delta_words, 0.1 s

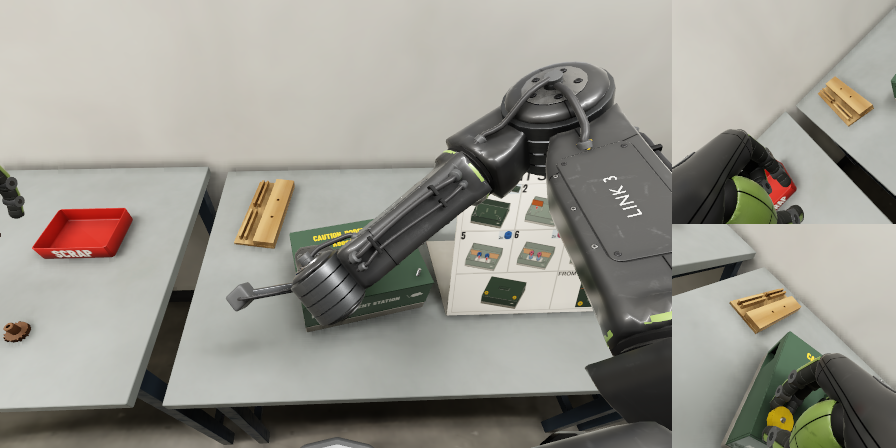R -41 512 286, -1 100 1, -17 -1 99, 16, tips 19 30 124, 24 60 125, 6 62 125, -10 40 60, -21 39 55. L -403 295 260, -1 100 0, -15 0 -99, 11, tips 15 -29 124, 15 -65 126, 6 -44 74, -10 -40 66, -21 -39 59. Base. Camera 629, 0 76 65, 100 0 0

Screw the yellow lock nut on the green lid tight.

R right 1 away 1 cw 8 close 15t501546473i496476489m498477487r500501497l500500499 L left 1 down 1 close 1t500500500i500500500m500500500r500500500l501500499 B500500500
